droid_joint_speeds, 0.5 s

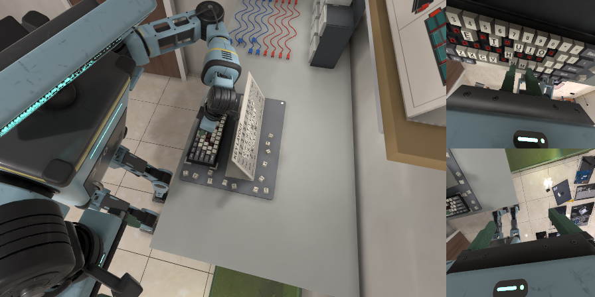R joints 19 136 37 119 141 -86 46, 344 -262 335, 0 0 -100, 0 -100 0, 110. L joints 116 49 -99 123 106 -88 72, 336 200 52, -37 0 -93, 0 -100 0, 21. Torso joints 413. Base. Camera 530 -233 770, -12 46 -88, 97 24 -1

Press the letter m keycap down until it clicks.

[0.00, 0.00, 0.00, 0.00, 0.00, 0.00, 0.00, 0.00, 0.01, 0.00, 0.01, 0.00, 0.01, -0.01, 0.00, 1.00, 0.000, 0.000, 0.000, 0.000]
